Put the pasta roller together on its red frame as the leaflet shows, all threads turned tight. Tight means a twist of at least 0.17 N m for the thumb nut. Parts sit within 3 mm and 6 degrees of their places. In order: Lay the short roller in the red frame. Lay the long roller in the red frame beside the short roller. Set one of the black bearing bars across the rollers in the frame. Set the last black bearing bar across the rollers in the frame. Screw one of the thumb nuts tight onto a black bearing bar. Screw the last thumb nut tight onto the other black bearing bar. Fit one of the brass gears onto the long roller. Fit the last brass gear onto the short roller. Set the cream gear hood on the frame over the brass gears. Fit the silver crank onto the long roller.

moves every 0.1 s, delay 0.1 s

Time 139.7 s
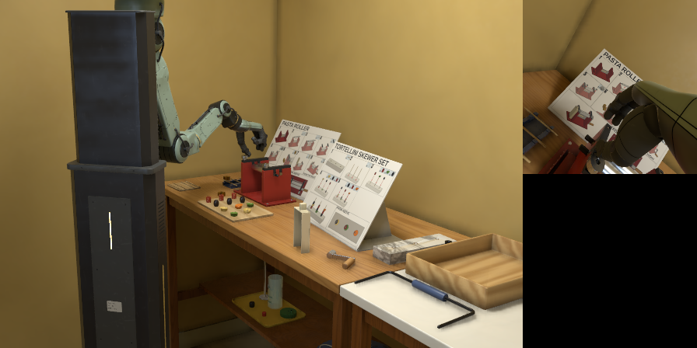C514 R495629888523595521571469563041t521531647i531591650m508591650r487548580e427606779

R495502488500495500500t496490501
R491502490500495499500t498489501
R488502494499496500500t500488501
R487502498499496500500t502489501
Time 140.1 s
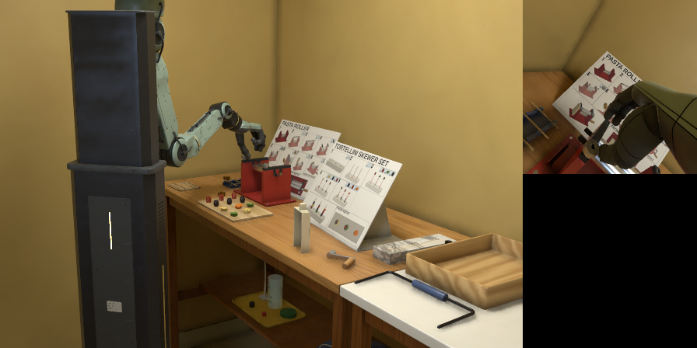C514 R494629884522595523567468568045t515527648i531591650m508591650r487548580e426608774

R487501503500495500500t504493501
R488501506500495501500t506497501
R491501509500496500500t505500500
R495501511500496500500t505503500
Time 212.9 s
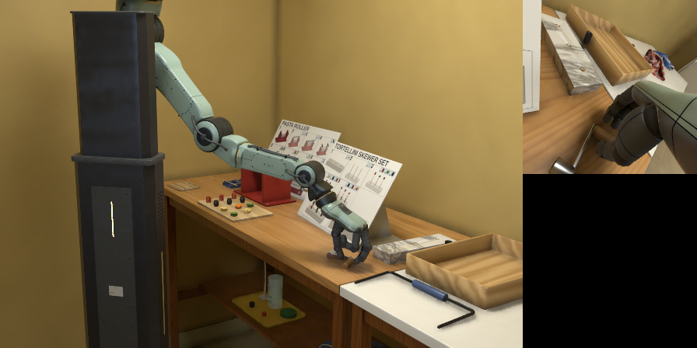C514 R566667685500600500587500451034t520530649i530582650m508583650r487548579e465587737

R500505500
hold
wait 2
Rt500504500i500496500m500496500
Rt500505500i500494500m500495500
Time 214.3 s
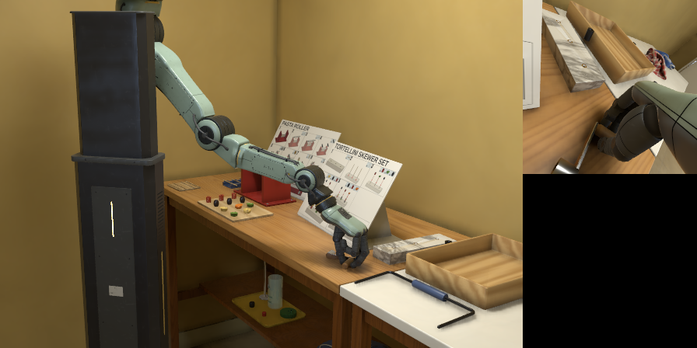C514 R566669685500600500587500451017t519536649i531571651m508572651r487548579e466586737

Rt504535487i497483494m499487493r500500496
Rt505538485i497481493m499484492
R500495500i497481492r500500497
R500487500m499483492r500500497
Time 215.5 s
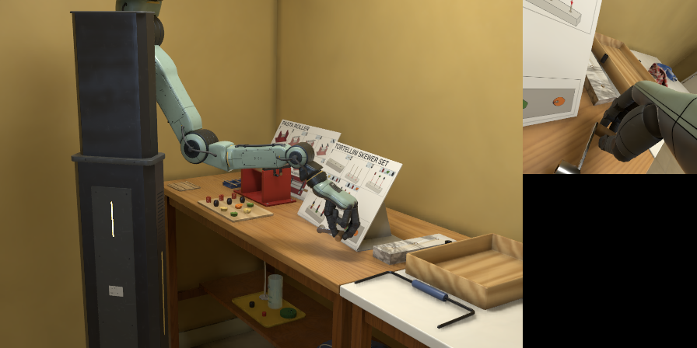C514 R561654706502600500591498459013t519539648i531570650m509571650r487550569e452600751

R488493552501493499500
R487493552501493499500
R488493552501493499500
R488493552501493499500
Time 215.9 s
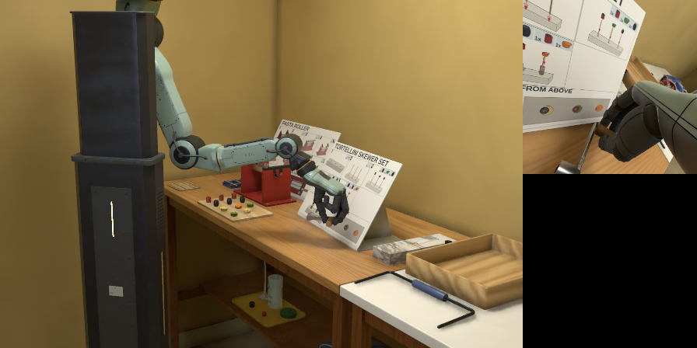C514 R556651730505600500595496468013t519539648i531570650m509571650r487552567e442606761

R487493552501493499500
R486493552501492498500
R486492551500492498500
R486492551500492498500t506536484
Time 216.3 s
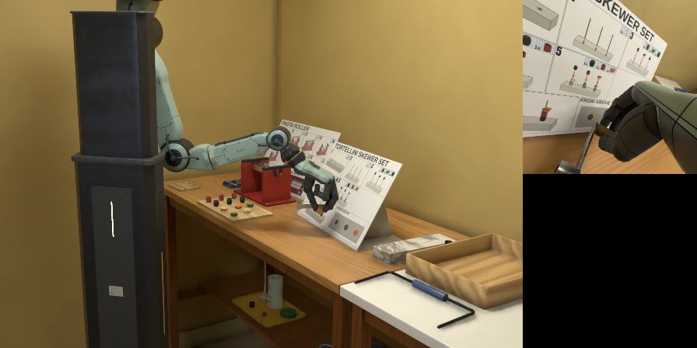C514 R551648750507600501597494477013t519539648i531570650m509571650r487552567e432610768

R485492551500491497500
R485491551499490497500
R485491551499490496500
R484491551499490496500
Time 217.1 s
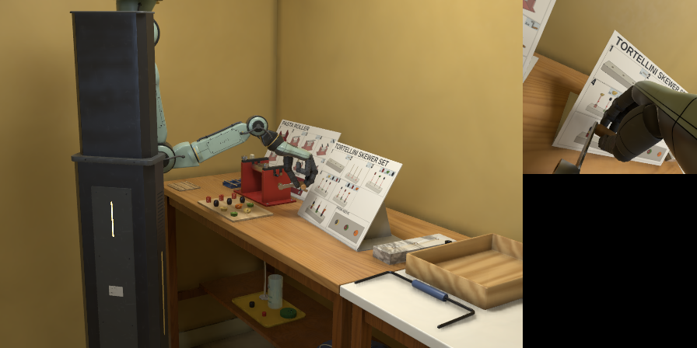C514 R537639798518598499598482508013t520539648i531570650m509571650r487552567e417613774

R491493552499486496500
R499496551500484497500
R508500549501482499500
R519505542502482502500
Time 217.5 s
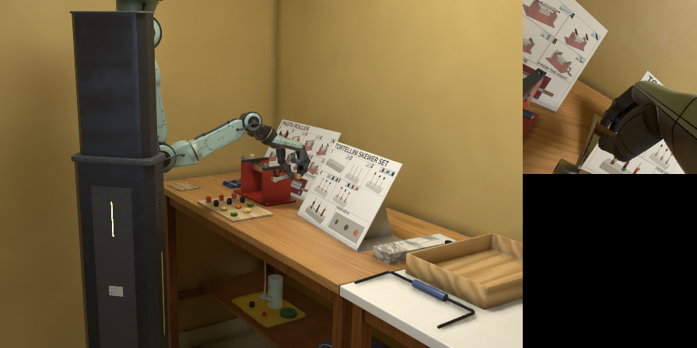C514 R534636821524597501593477529013t520539648i531570650m509571650r487552567e417612777

R524508534504484504500
R517506525504489503500t507536484i496480492
R505503517502494501500
R499500508
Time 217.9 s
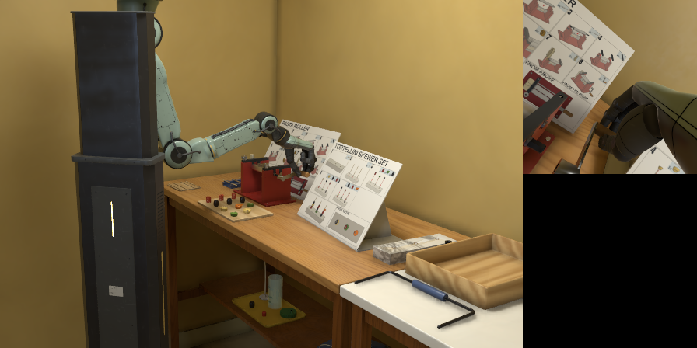C514 R542639838519598510585479549013t520539648i532570650m509571650r487552567e430610782

R499499502
hold
hold
hold
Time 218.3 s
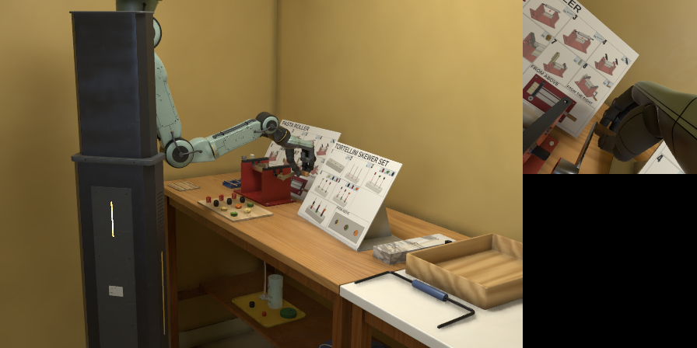C514 R542639840519598510584478550013t521539648i532570650m509571650r487552567e431610782

hold
R498499503498503502500
R497499506496505503500
R497499508497505502500
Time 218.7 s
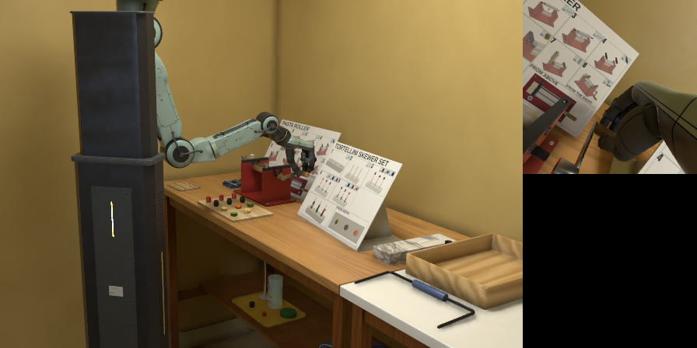C514 R542639840519598510584479550013t521539648i532570650m509571650r487552567e431609783

R496500508498504501500
R495499507499503501500
R495499506
R497499504
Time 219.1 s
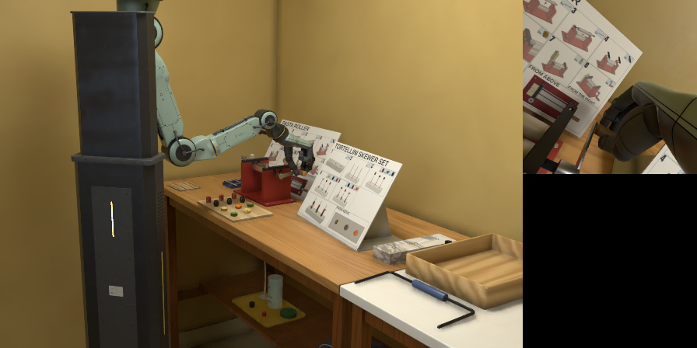C514 R540639843516599505588483545013t520539648i532570650m509571650r487552567e432609785

hold
hold
hold
R499499501500501500500
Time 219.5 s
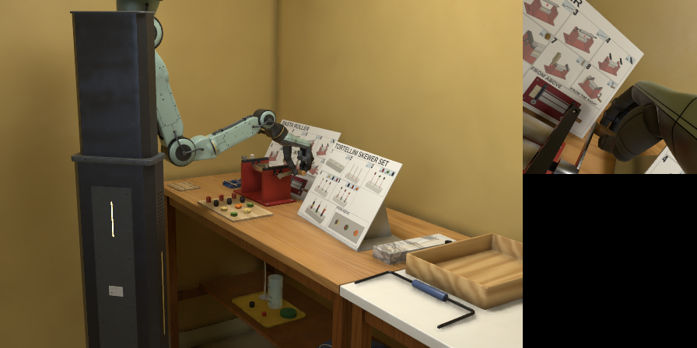C514 R539639844516599505588483544013t521539648i532570650m509571650r487552567e431609785

R498500502500502501500
R497500504501503501500
R496499504501503500500
R496499503501503500500
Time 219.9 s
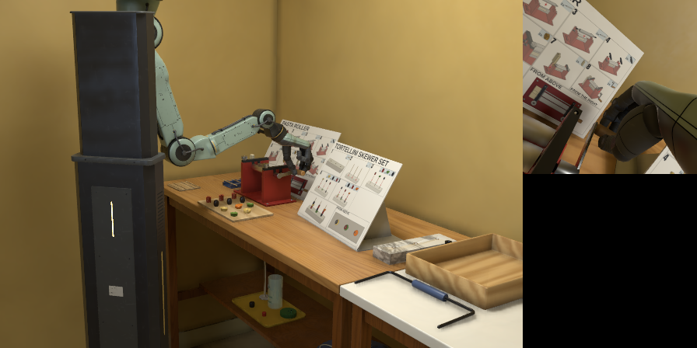C514 R538639845516599505589484542013t520539648i532570650m509571650r487552567e431609786

R497500502500502501500
R498500502500501501500
hold
Rt509536484m498482491
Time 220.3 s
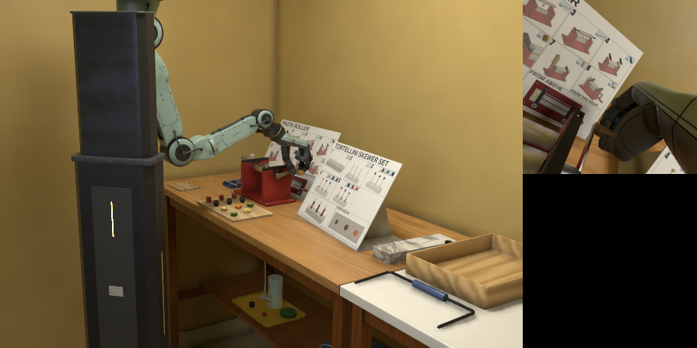C514 R538639846516599505591484539013t520539648i532570650m509572650r487552567e430609786

hold
Rt509534486i495482493m497484492
R500501501498499503500t508527490i496485494m497487494
R502504502496497506500t507520494i497489496m498490496
R503507503493496510500t508515496i498491497m500493497
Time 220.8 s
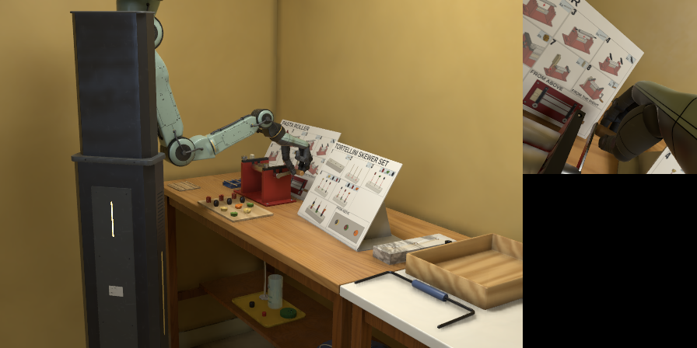C514 R537639846515599505591484539013t520539648i531570650m508572650r487552567e431609787

R504508503491495513500t506512497i498493498m500494498
R504510503491497515500t505510497i499494498m499495498
R504511502491499516500t503509498i499494498m499496498
R503511501490500516500t502508498i499495498m500497498
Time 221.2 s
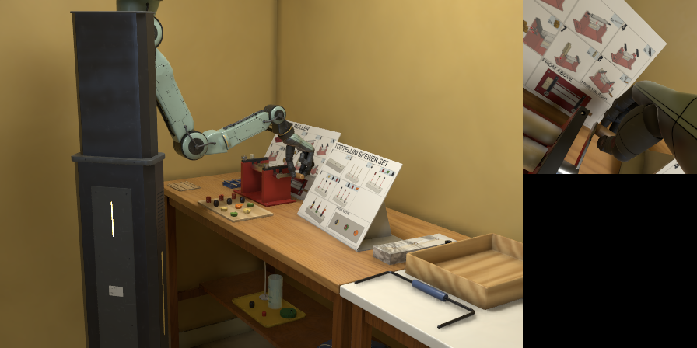C514 R538644847496600493588507546015t521537649i531571651m508571650r487552567e443604793

R502511501490500516500t502507499m500498499r500499501
R501512500490500516500t502507498r500499502
R501511500490500515500t501506499i500496499r500499503
R500510500491500514500
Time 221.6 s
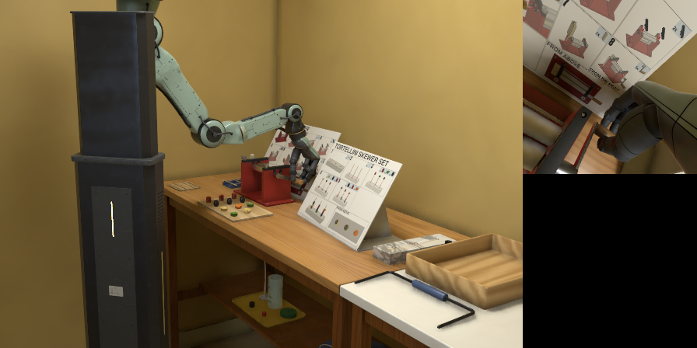C514 R538649847471593478583536543016t521536649i530571650m508571650r487551568e458594801

R499509500492501512500m500498499r500499502
R498509499493501511500t501506499r500499502
R497509499495500510500
R496510498495499509500
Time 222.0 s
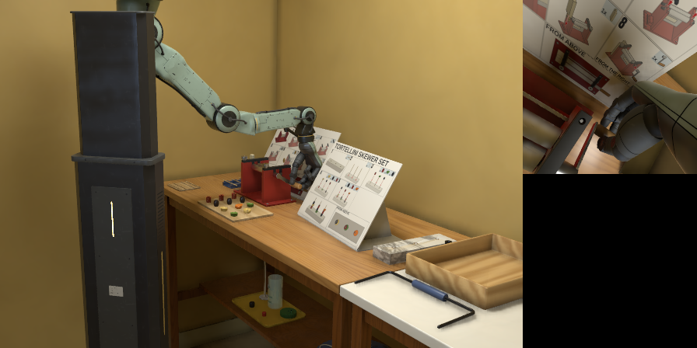C514 R537653846452581467573558537016t521536649i531571650m508572650r487550571e470582808

R493510497497500506500r500500501
R491510495500500503500m500498500
R488510493
R487508492501500500500
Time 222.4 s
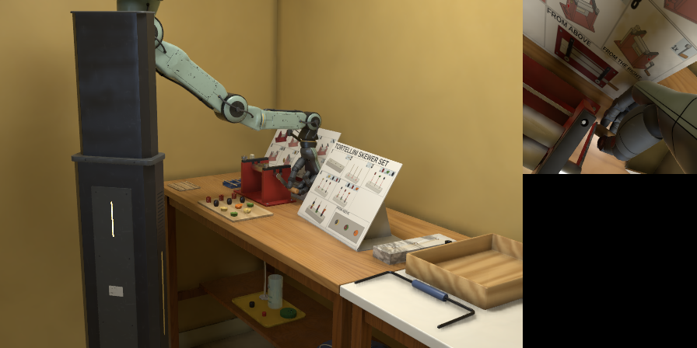C514 R535657845445575463567566534016t521537649i531571651m508572650r487550572e475576810

R486506492502500500500
R486505492t498503499i499497500m500498499r500500501
R487504493501500501500i500498500m500498499
R488502493
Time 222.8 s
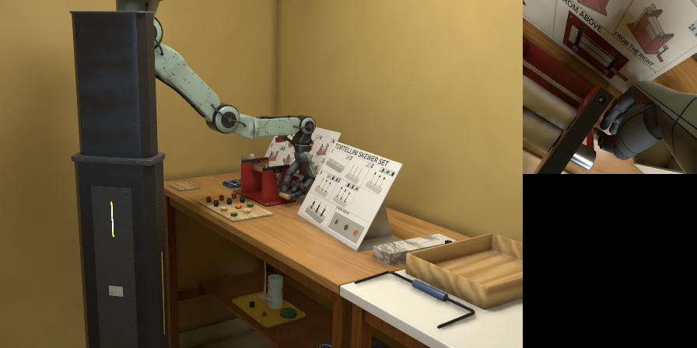C514 R528660841445575465567566536009t521540649i530567650m508570650r487550572e467585806

R490501494501500501500
R493501496t500502500
R497501497
Rt500502500
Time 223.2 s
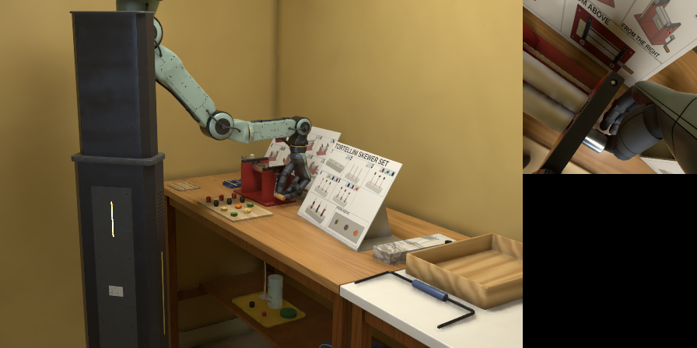C514 R524660839444575466566566537007t520541648i531565650m508568649r487550573e463590803

R499502499t499502499i500499500m500499500
R499502499t499502499
hold
hold
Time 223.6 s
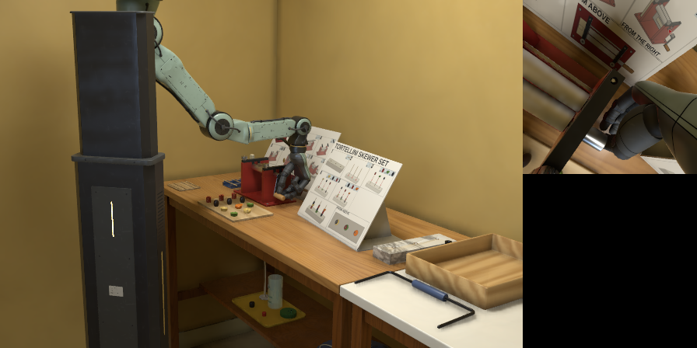C514 R524660839444575466566566537005t520542648i531565650m508568649r487550573e463590803

R499502500
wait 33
Rt500498501i500504501m500504501r500499501
Rt499492501i500512501m500510501r500499504
Rt499488501i500517500m500514501r500499506
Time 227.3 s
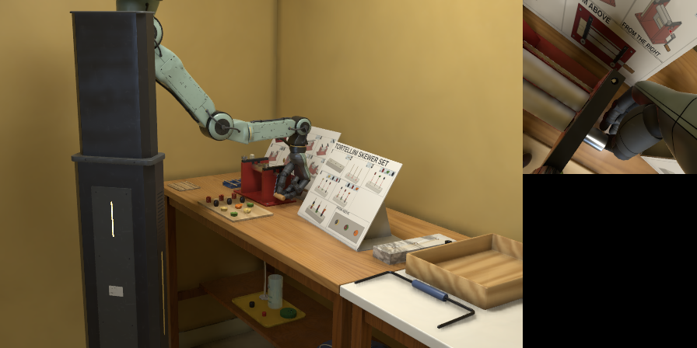C514 R524660839443575466566566537005t520542648i531565650m508568649r487550573e463590803

Rt499489500m500511500
Rt500491500i500508500
Rt500494500
Rt500499500m500501500
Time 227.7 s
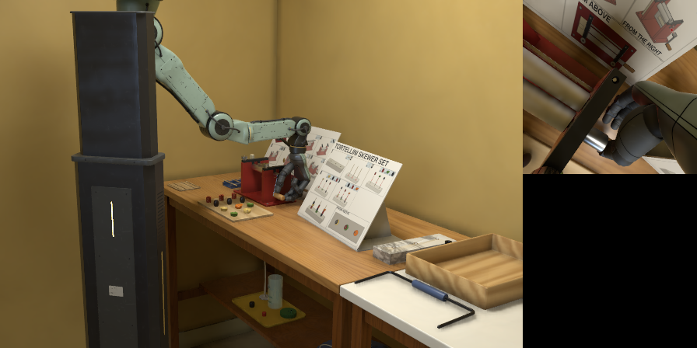C514 R523661839443575466566566537033t519530648i531581650m508582650r487549579e463590803

R501499500t500501500
R503496502
R506491504
R511486507t500501500
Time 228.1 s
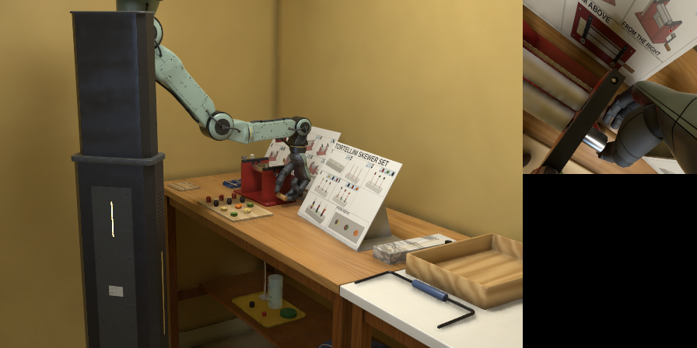C514 R524660839444575466566566537035t519528648i531582650m508583650r487549579e463590803

R514482509
R513483508
R509487505
R504493503
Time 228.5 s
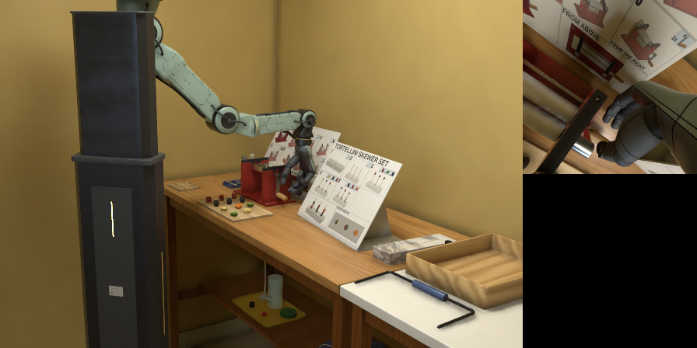C514 R529654842444575466566566537034t519529648i531582650m508583650r487549579e469584806

R501498501
hold
hold
R501492498501500498500t500498500i500502500m500502500
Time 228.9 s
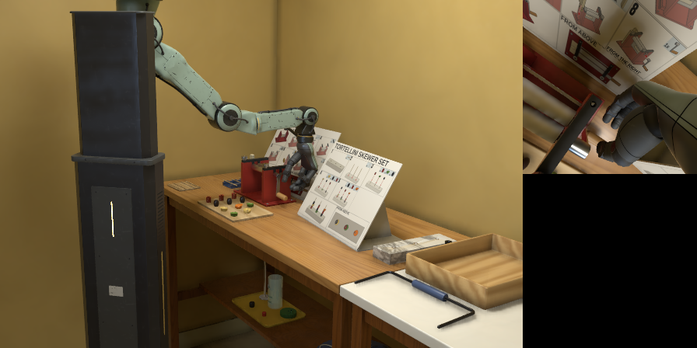C514 R530651843444575466566566537034t519530648i531582650m508583650r487549579e470583807

R502483496503500495500t500495500i500506500m500505500
R502476494505500493500t500492500i500508500m500508500
R503472493506500491500
R502470493506500490500
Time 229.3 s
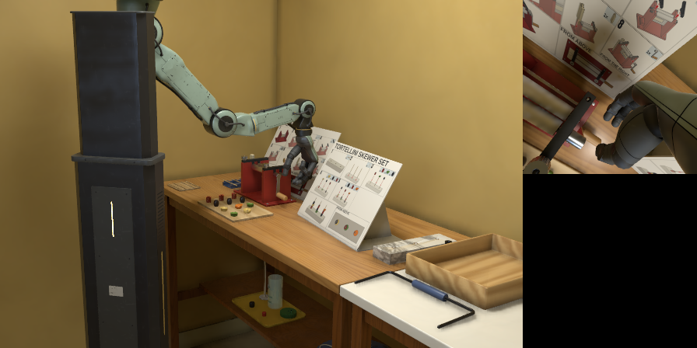C514 R532645842449581470570559540043t519525648i531588650m508587650r487549579e466587803

R501469493507500489500
R500471494507500489500
R498478495505500492500
R498487496503500495500
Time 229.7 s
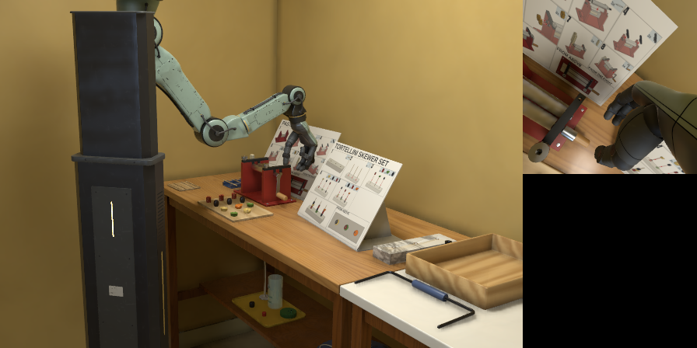C514 R533631839466592479580540545050t519522648i531591650m508591650r487549579e459595798

R499495498
R500499500
hold
hold
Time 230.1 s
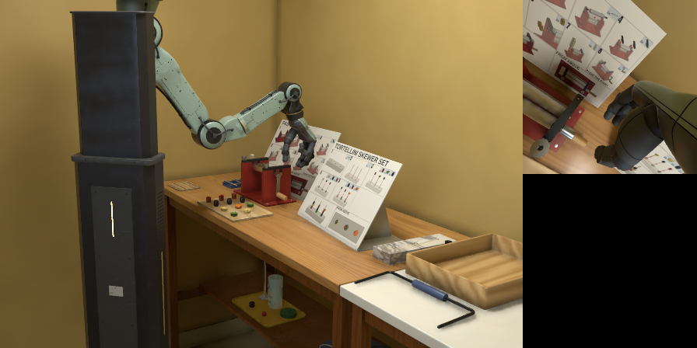C514 R533629838469593481581537546050t519522648i531591650m508591650r487549579e457596796

hold
hold
hold
hold
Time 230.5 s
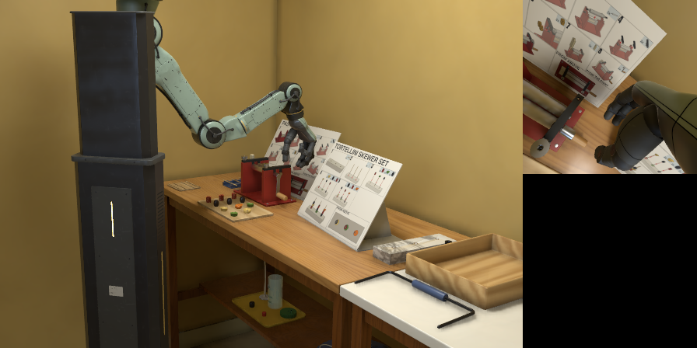C514 R533629838469593481581537546050t519522648i531591650m508591650r487549579e457596797

hold
hold
hold
hold
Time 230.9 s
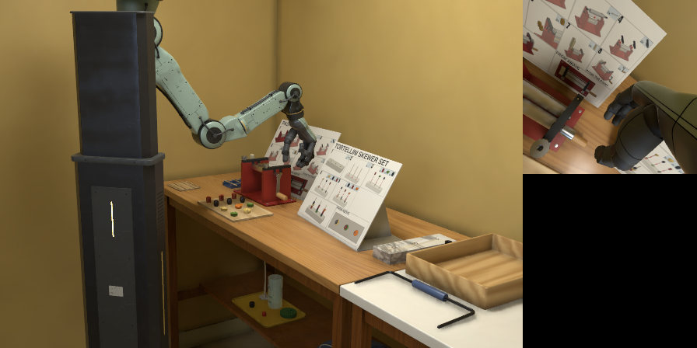C514 R533629838468593481581537546050t519522648i531591650m508591650r487549579e457596797

hold
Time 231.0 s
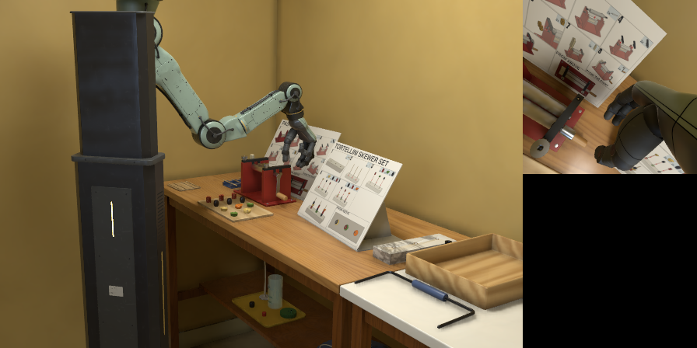C514 R533629838468593481581537546050t519522648i531591650m508591650r487549579e457596797

hold
hold
hold
hold
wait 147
done
